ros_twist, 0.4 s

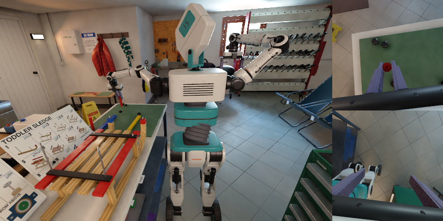R 320 -301 366, 0 0 -100, 0 -100 0, 128. L 499 668 136, 42 -5 -91, -11 -99 0, 20. Base. Camera -891 127 602, 91 6 -40, 5 -100 -4

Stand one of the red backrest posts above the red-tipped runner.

right_twist: {linear: {x: 0.000, y: 0.000, z: 0.000}, angular: {x: 0.00, y: 0.00, z: 0.00}}
right_gripper: {position: 0.128}
left_twist: {linear: {x: -0.034, y: -0.003, z: 0.021}, angular: {x: 0.00, y: 0.00, z: 0.13}}
left_gripper: {position: 0.000}
cmd_vel: {linear: {x: 0.000, y: 0.000}, angular: {z: 0.000}}
